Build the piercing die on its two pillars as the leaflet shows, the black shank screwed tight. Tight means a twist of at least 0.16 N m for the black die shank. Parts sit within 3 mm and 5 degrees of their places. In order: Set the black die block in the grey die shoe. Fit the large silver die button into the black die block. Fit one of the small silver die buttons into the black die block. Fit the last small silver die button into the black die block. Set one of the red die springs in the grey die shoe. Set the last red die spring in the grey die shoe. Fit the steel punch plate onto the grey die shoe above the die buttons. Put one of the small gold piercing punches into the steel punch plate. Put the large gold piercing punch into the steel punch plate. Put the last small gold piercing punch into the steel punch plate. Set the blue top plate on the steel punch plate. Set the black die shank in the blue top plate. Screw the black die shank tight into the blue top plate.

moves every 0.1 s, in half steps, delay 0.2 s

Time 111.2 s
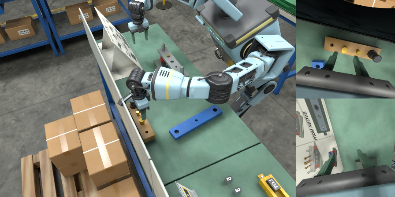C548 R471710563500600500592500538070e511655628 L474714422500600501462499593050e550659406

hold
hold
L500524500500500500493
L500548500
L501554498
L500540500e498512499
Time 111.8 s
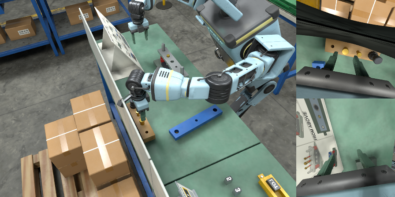C548 R471710563500600500592500538070e511655628 L474715422499600501462499593043e550660406

L500522500
L499508502
L500504500
hold
hold
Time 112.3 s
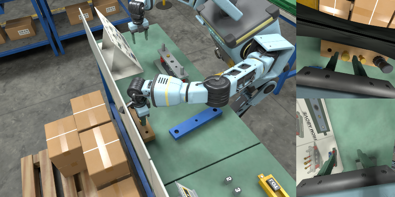C548 R471710563500600500592499538070e511655628 L474724421499600501462499593043e549663405

hold
L500500500500500500460
L500500500500500500460
L500500500500500500462
hold
hold
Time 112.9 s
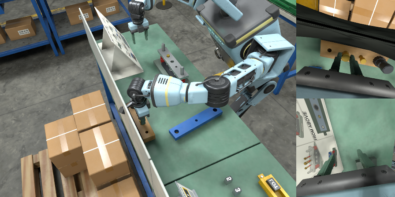C548 R471710563500600500592499538070e511655628 L474724421499600501462499593025e549663405

hold
L500488500
L500464500
L504438508500502500500
L510424522500504500500
L519428544500510500500
L530444569500516500500e508464501
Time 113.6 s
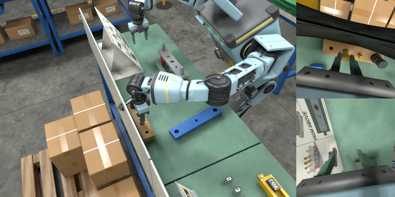C548 R471710563501600500592499538070e511655628 L474718422499600501463499593025e550660405

L540462585500520500500e506468502
L544476592501524498500e505476504
L542484596503524499500e499482508
L542488596503524499500
L544488597500524500500
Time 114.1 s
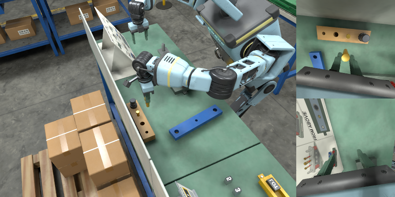C548 R471710563501600500592499538070e511655628 L481705438499600500475500597025e552652405

L544488597500524500500
L542486596501524498500
L542488596501524498500e481484534
L542488596502524501500e482480536
L542486596502522501500e481482540
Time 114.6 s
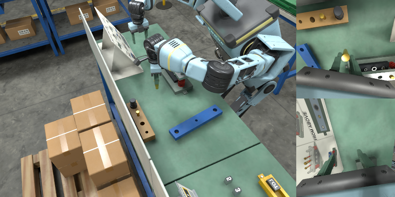C548 R471710563500600500592499538070e511655628 L495701466500600501500499600025e549648411

L545486595501522498500e476486549
L544488597500524500500e476484555
L542488596500524500500e477486558
L543486594502524501500e477486564
L538490584502520501500e481490557
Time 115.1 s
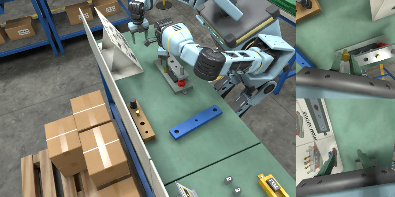C548 R471710563501600500592499538070e511655628 L507698492500600501522499598025e543644423

L529498564501516498500e486492548
L519502540501510498500e490500530
L507500517e496500513
L503500505
hold
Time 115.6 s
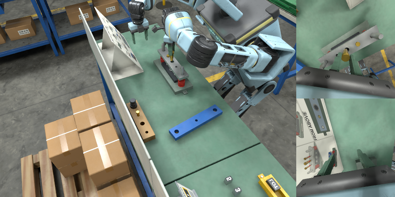C548 R471710563501600500592499538070e511655628 L516696512501600501538499593025e538641437

hold
hold
L503510499501502503500
L503522499501502504500
L502526501
L500526500
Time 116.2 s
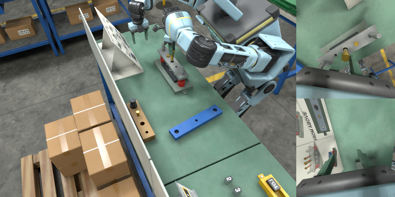C548 R471710563500600500592499538070e511655628 L516697512500600502539498592025e538641437

L500538500
L500548500
L502544501
L500534500
L500520500e500500500
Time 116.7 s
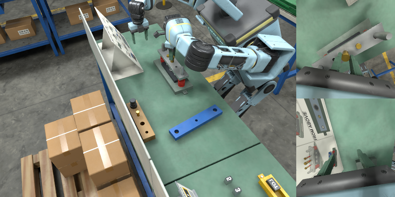C548 R471710563500600500592499538070e511655628 L516705512499600502539499592025e536646437

Le501494503
hold
L500502500
hold
hold
L500502500500500500515
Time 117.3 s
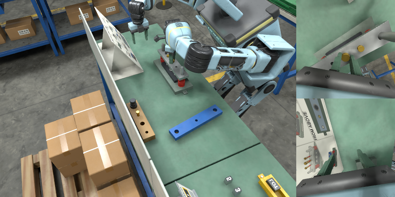C548 R471710563500600500592499538070e511655628 L517712512499600502539499592025e536648437

hold
hold
hold
L497486495
L493458489
L481446468500508500500
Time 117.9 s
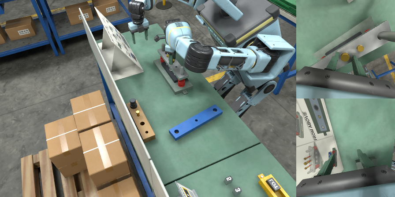C548 R471710563500600500592499538070e511655628 L517712513499600502539499592040e536648437

L464460438500518500500
L448476414500524500500
L443482405498526499500
L444482406498528499500e522504451
L446482409498528499500
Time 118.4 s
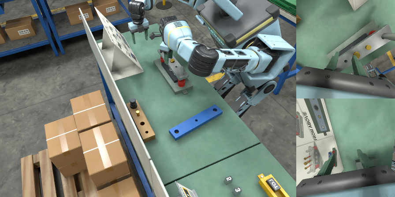C548 R471710563500600500592500538070e511655628 L509702501499600502549499587040e540646428

L444482406497526501500
L443484405499526502500
L444482408500528500500
L446482409498528499500
L444484408498526499503
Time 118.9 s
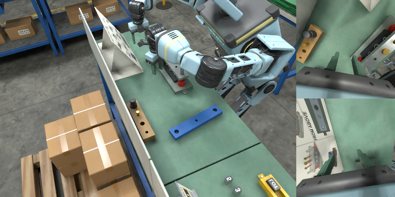C548 R471710563500600500592500538070e511655628 L494697475499600502569500572040e545649416

L444484408498526499500e506498496
L444482406499528502500
L444480406499528502500
L448496416497526501500
L454520428497522501500
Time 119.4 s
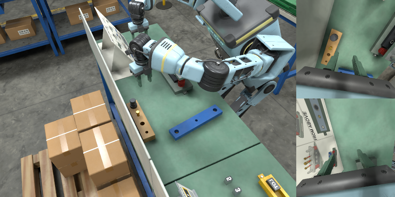C548 R471710563500600500592499538070e511655628 L478692450499600502585500552043e546650414

L469552452498514499500
L486584479e496536492
L497594497
L499578502499502502500
L499552502
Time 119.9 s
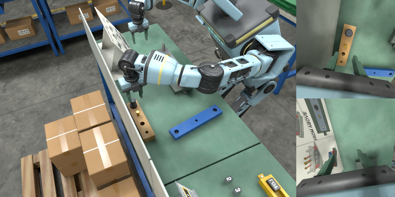C548 R471710563500600500592499538070e511655628 L469699434500600501592500538043e543657416

L499524502
L500506500
hold
hold
hold
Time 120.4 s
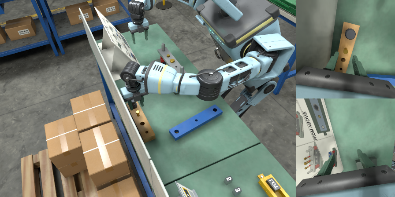C548 R471710563500600500592499538070e511655628 L468713434499600501593500537043e543662413

L500526500500498500492
L502548501
L502554501
L500540500
L500524500
hold
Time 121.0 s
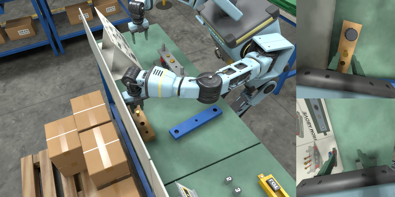C548 R471710563501600500592499538070e511655628 L469721434499600501592500538035e543667413

L500502500
hold
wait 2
L500500500500500500465
hold
hold
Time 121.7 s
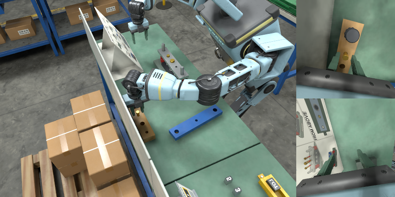C548 R471710563500600500592499538070e511655628 L469725434499600501592500538034e543668412

hold
L500486500
L500462500e499472504
L500434500
L500414500
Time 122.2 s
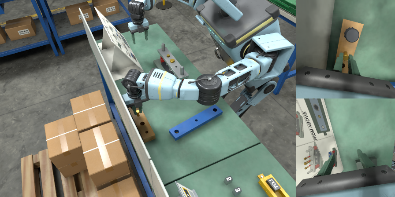C548 R471710563501600500592499538070e511655628 L469724434499600501592500538017e543668412

L500404500501500498500
L499394502
L510406516500504500500
L528430537498510499500e511462499
L546462557498514499500e520472483
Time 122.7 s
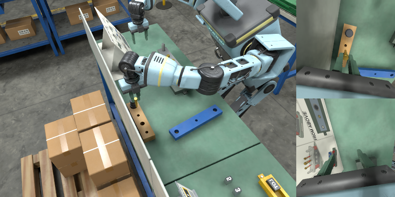C548 R471710563501600500592499538070e511655628 L469698434500600501593500538017e543657416

L560488574501518498500e520488477
L565504584503520499500e515496480
L566506587501522498500e510496489
L566506587501522498500e506496496
L566508587503522499500e500500500
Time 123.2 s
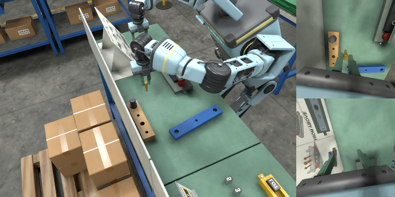C548 R471710563501600500592499538070e511655628 L481691450500600500597500525017e547651412

L566508587502522501500e496496507
L566508587500522500500e491494516
L566508589501522498500e486494523
L566506589503522499500e485492527
L564506586503522499500
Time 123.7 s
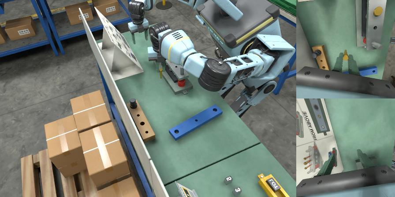C548 R471710563501600500592499538070e511655628 L500693473500600500600500505017e547649413

L565506584501522498500
L559506576500518500500
L546510559500514500500
L528510537501510498500
L511506516
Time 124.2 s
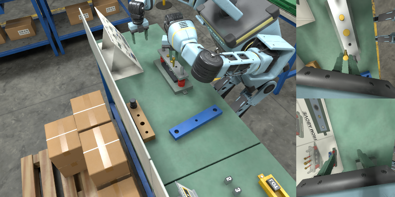C548 R471710563501600500592499538070e511655628 L518695497500600500599500484017e542647423

hold
L502500501
hold
hold
hold
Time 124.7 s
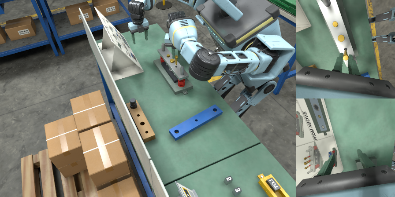C548 R471710563500600500592499538070e511655628 L521697501501600500598499481017e540648426

L500510500501500503500
L500522500e501502496
L501528498
L500528500
L500538500
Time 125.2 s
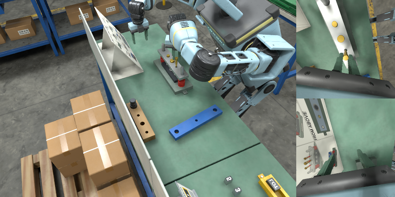C548 R471710563501600500592499538070e511655628 L521700501500600501598500481017e540648426

L500546500
L500544500
L500534500
L500520500
L500508500
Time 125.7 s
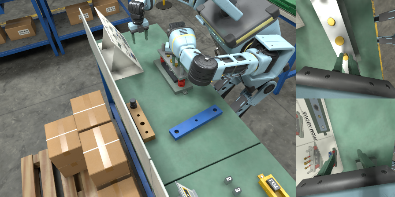C548 R471710563500600500592499538070e511655628 L521710501500600501598500481017e539654425

L500502500
hold
hold
L500502500500500500516
hold
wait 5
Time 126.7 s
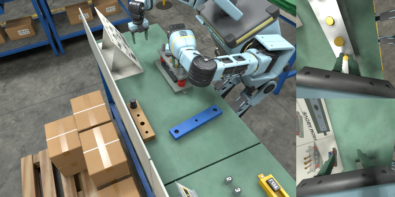C548 R471710563500600500592499538070e511655628 L521712501500600501598500481021e538655425

hold
L503486499
L503456497
L504432480499506502506e518464485
L510422457500514500500e531460464
